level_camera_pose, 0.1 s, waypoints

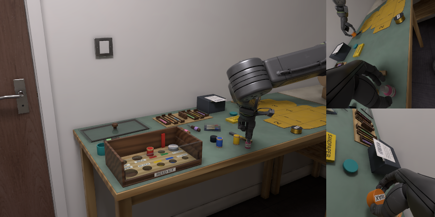R 443 438 1515, 4 99 13, -96 0 27, 30, tips 13 19 104, 19 61 106, 5 62 105, -9 36 47, -18 35 43. L 339 459 1040, -2 100 -8, -28 -9 -96, 31, tips 13 -17 105, 20 -60 105, 5 -59 105, -8 -34 55, -18 -33 50. Base. Camera 500, 0 31 95, 100 0 0
R611609629504599513404500527030t500500500i500500500m500500500r500500500l500500500 L585615510498600492472491404031t500500500i500500500m500500500r500500500l500500500 B500500500

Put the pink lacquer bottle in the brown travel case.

R611609629504599513404500527014t501510498i500496499m500495499r500499500 L585615510498600492473492404016t500489498i500507499m500507499r500500498l500501500
